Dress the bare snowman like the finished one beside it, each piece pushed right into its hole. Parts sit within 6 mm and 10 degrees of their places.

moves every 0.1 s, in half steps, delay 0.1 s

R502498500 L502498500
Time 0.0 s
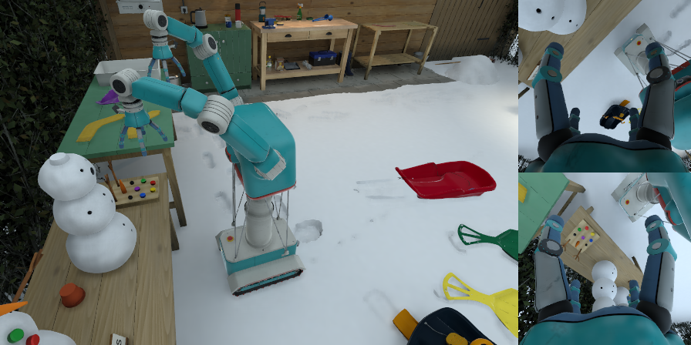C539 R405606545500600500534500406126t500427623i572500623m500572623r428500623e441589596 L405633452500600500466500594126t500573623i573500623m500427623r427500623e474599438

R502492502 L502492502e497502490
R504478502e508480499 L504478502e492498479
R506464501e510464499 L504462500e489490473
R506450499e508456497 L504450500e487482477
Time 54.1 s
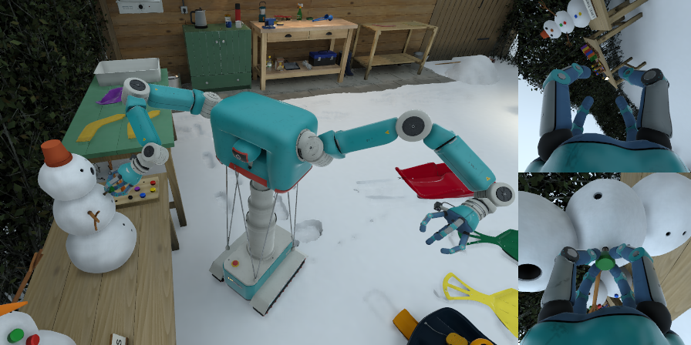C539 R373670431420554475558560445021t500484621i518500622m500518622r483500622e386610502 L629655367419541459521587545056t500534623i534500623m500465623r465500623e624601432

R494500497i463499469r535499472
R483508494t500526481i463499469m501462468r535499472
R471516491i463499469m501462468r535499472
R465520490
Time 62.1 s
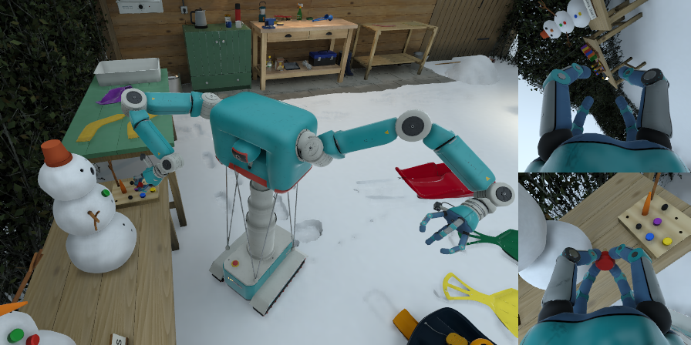C539 R379697467420559507556571542020t500485622i517500622m500518622r483500622e381621503 L629655367419541459521587545056t500534623i534500623m500465623r465500623e624601432

R512476448511476525500
R514474448511476525500e544484445
R514474446511476527500e556476440
R512474446511476527500e551484448
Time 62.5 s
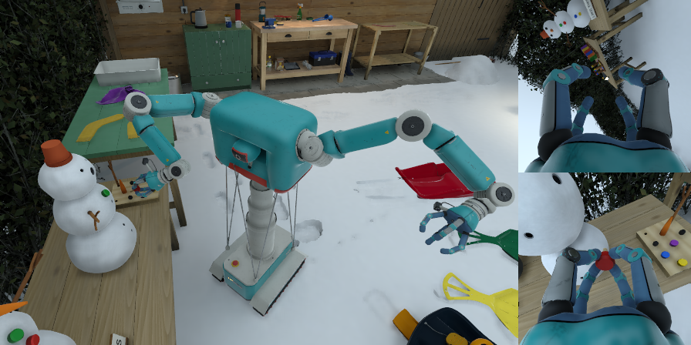C539 R382691454409540493529576558020t500485622i517500622m500518622r483500622e393618488 L629655367419541459521587545056t500534623i534500623m500465623r465500623e624601432

R510474445511476525500e544490459
R508474443511476525500e538494466
R506476445511478525500
R501478452509480523500m500461467
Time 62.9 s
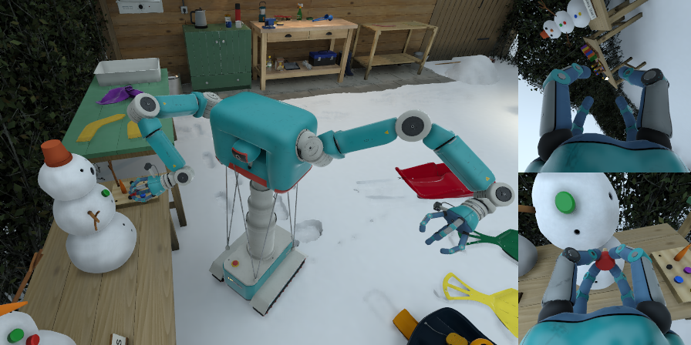C539 R384685441405523480504574567020t500485622i517500622m500518622r483500622e401616480 L629655367419541459521587545056t500534623i534500623m500465623r465500623e624601432

R496488466506484517500
R494494483505490511500
R497496494503494506500
R498496498
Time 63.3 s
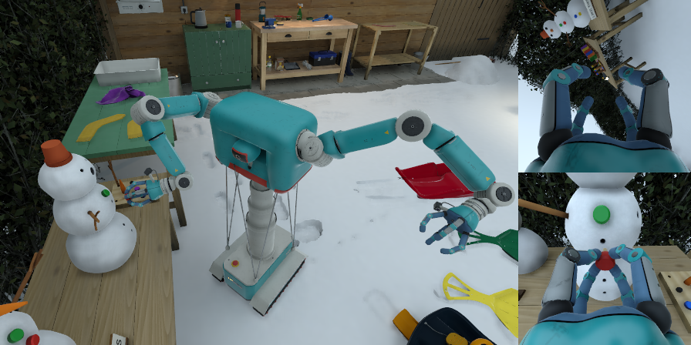C539 R383683434405513471488570570020t500484622i517500622m500518622r483500622e404616478 L629655367419541459521587545056t500534623i534500623m500465623r465500623e624601432

hold
hold
R490496497
R479494492
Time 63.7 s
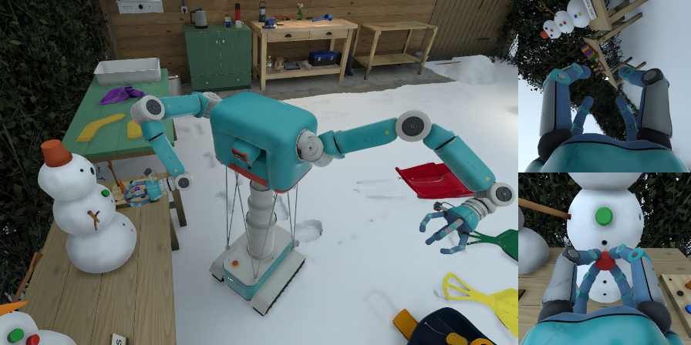C539 R383683434405513470488570570020t500484622i517500622m500518622r483500622e404616478 L629655367419541459521587545056t500534623i534500623m500465623r465500623e624601432

R477496490
R481498492
R483500494
R485500496
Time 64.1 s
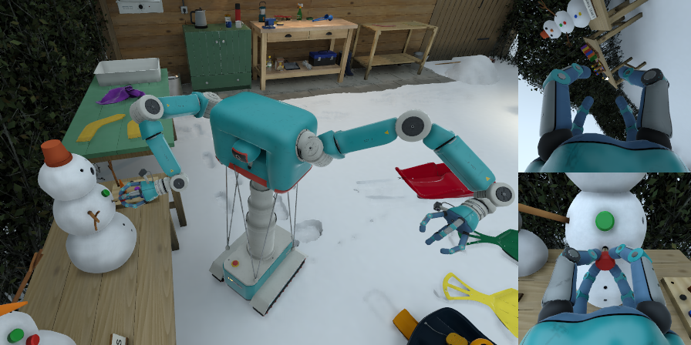C539 R379682432405513471488570570020t500484622i517500622m500518622r483500622e403616479 L629655367419541459521587545056t500534623i534500623m500465623r465500623e624601432

hold
hold
R492498499
hold
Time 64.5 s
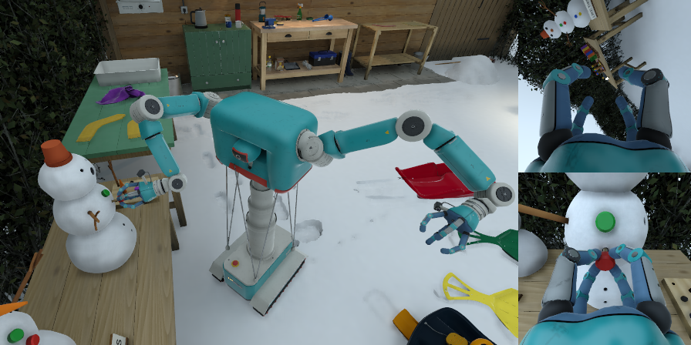C539 R378683432405513470488570570020t500485622i517500622m500518622r483500622e402616479 L629655367419541459521587545056t500534623i534500623m500465623r465500623e624601432

R490498497
R477500494
R463500490
R454502487
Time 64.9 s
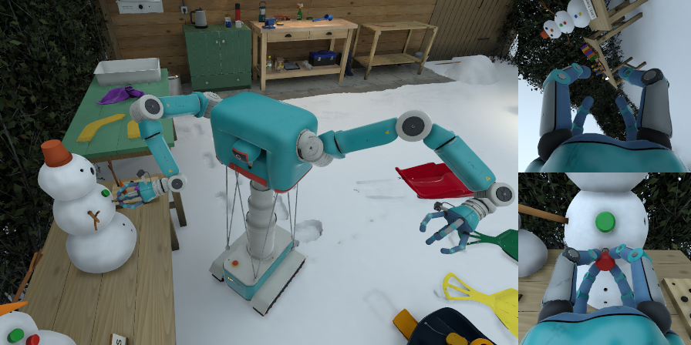C539 R377683431405513470488570570020t500485622i517500622m500518622r483500622e402616479 L630655367419541459521587545056t500534623i534500623m500465623r465500623e624601432

R456502487
R467500492
hold
hold
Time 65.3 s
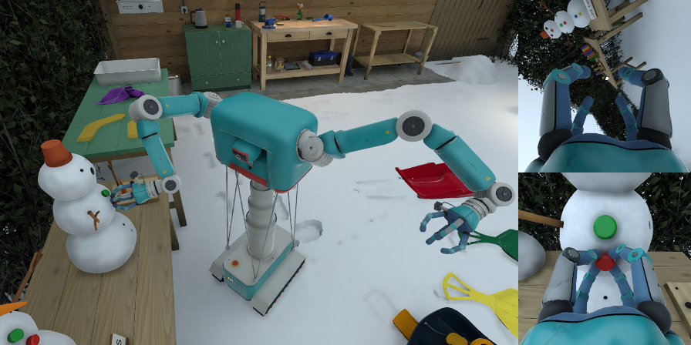C539 R372683430405513470488570570020t500485622i517500622m500518622r483500622e401617480 L630655367419541459521587545056t500534623i534500623m500465623r465500623e624601432

hold
R490498497t500516491i477500486m500477487r523500486
R498496500t500501500i499500500m500499500r501500500
R500496500t500499500i501500500m500501500r499500500
